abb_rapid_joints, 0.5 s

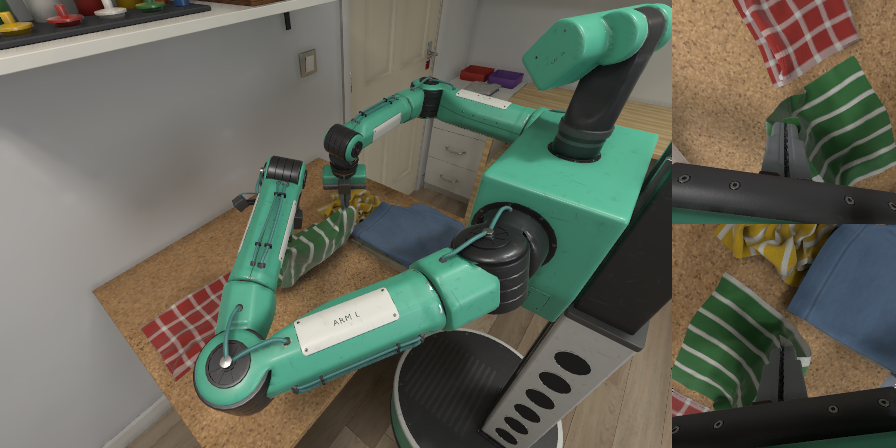R joints 94 2 -89 94 87 -100 142, 506 100 989, 14 -15 -98, -76 -64 -1, 2. L joints 74 63 -64 122 78 -106 101, 507 344 991, 14 15 -98, 73 -68 0, 2. Torso joints 595. Base. Camera 14 655 1555, 52 -54 -66, -75 -66 -4
T_ROB_R: MoveAbsJ [94.4,1.6,-88.6,94.0,86.6,-100.3,141.7], vmax, fine, tool0;
T_ROB_R: g_MoveTo 2.4;
T_ROB_L: MoveAbsJ [74.5,63.4,-64.3,121.8,77.9,-106.3,101.0], vmax, fine, tool0;
T_ROB_L: g_MoveTo 1.7;
Set_torso [594.6];
Set_base [0.0,0.0,0.0];

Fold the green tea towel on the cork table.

T_ROB_R: MoveAbsJ [96.6,0.4,-89.0,102.4,90.6,-99.8,151.4], vmax, fine, tool0;
T_ROB_R: g_MoveTo 0.0;
T_ROB_L: MoveAbsJ [73.4,69.9,-62.2,132.0,82.1,-106.5,105.4], vmax, fine, tool0;
T_ROB_L: g_MoveTo 0.3;
